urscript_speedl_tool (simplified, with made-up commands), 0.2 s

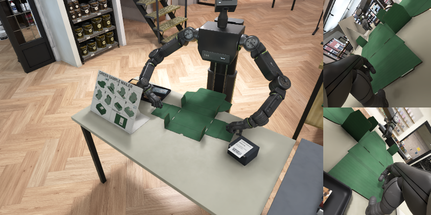R -76 1006 1265, 8 98 -19, 76 -18 -62, 25, tips 14 13 90, 13 65 92, 5 37 62, -8 34 55, -18 33 50. L 382 1004 989, -20 98 -3, 91 18 -38, 25, tips 13 -13 91, 13 -65 92, 5 -36 62, -8 -34 55, -18 -33 50. Base. Camera 1023, -3 62 78, 100 5 0

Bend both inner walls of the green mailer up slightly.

right: speedl(in_tool([0.003, 0.000, 0.006, 0.00, 0.00, 0.00]), a=5)
right: rq_move(176)
right: set_thumb([0.000, 0.000, 0.000])
right: set_index([0.000, 0.000, 0.000])
right: set_middle([0.000, 0.000, 0.000])
right: set_ring([0.000, 0.000, 0.000])
right: set_little([0.000, 0.000, 0.000])
left: speedl(in_tool([-0.002, 0.003, 0.006, 0.00, 0.00, 0.00]), a=5)
left: rq_move(175)
left: set_thumb([0.000, 0.000, 0.000])
left: set_index([0.000, 0.000, 0.000])
left: set_middle([0.000, 0.000, 0.000])
left: set_ring([0.000, 0.000, 0.000])
left: set_little([0.000, 0.000, 0.000])
set_base([0.000, 0.000, 0.00])
